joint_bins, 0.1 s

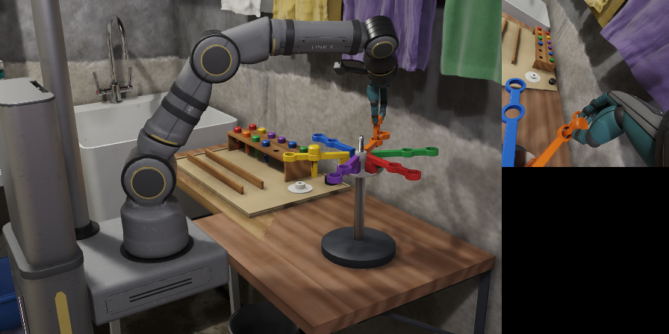R joints 24 25 1 68 35 73 -70, 546 -100 278, 0 2 -100, 76 65 1, 17, tips 12 24 104, 18 54 106, 3 54 105. Torso joints 502. Base. Camera -303 -1059 632, 46 82 -34, 87 -50 -3

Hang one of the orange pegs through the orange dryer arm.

129 129 129 132 129 125 125 7 128 128 128 128 128 128 128 128 128 128 128 128 128
